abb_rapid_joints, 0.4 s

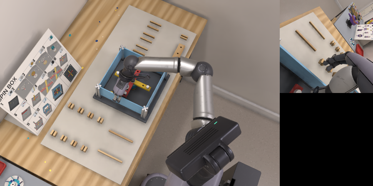R joints 112 72 60 94 -59 -66 -71, 466 -282 165, 4 -16 -99, 15 98 -15, 54, tips 12 7 105, 20 76 106, 4 72 106, -8 34 55. Torso joints 802. Base. Camera 194 304 1608, 13 -40 -91, -90 -43 6
MoveAbsJ [111.8,72.5,60.0,94.1,-58.6,-65.9,-70.9], vmax, fine, tool0;
g_MoveTo 54.4;
Set_thumb [12.1,7.1,105.1];
Set_index [19.9,76.3,106.4];
Set_middle [4.3,72.1,105.9];
Set_ring [-8.3,33.7,55.0];
Set_torso [801.5];
Set_base [0.0,0.0,0.0];

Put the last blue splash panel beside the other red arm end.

MoveAbsJ [122.4,79.2,62.7,93.9,-58.8,-81.0,-70.3], vmax, fine, tool0;
g_MoveTo 80.6;
Set_thumb [13.0,-10.9,102.9];
Set_index [20.1,89.1,103.7];
Set_middle [4.7,89.9,104.7];
Set_ring [-7.6,33.6,55.5];
Set_base [-0.2,-0.2,0.0];
